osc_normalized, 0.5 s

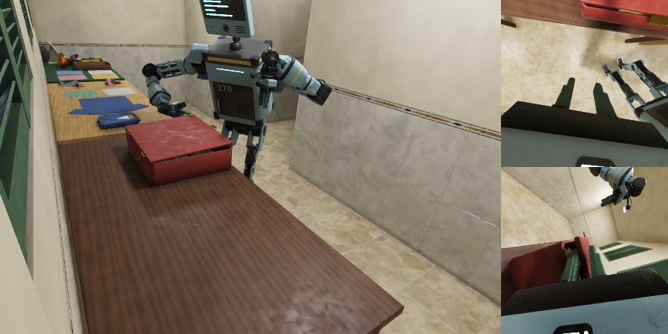R 336 -155 139, 26 97 4, 8 -6 100, 18. L 407 306 295, 5 -5 -100, -65 -76 0, 36. Base. Camera 1702 766 654, -83 -32 -45, -39 92 6

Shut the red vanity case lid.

[-0.037, -0.045, -0.056, -0.062, -0.075, -0.001, 0.67, 0.000, 0.000, 0.000, 0.000, 0.000, 0.000, 0.35, 0.000, 0.000, 0.000]
